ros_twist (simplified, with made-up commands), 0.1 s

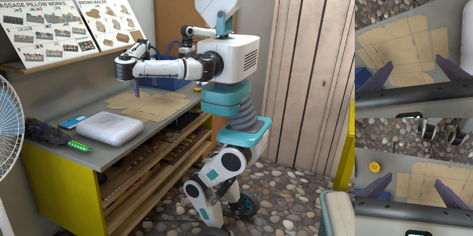R 397 -209 180, 0 0 -100, -4 100 0, 128. L 460 124 164, 20 -24 -95, 10 97 -23, 128. Base. Camera -456 1198 624, 50 -76 -42, -84 -55 -2

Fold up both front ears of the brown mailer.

right_twist: {linear: {x: 0.000, y: 0.000, z: 0.000}, angular: {x: 0.00, y: 0.00, z: 0.00}}
right_gripper: {position: 0.128}
left_twist: {linear: {x: -0.092, y: 0.084, z: 0.002}, angular: {x: 0.42, y: 0.41, z: 0.24}}
left_gripper: {position: 0.128}
cmd_vel: {linear: {x: 0.000, y: 0.000}, angular: {z: 0.00}}
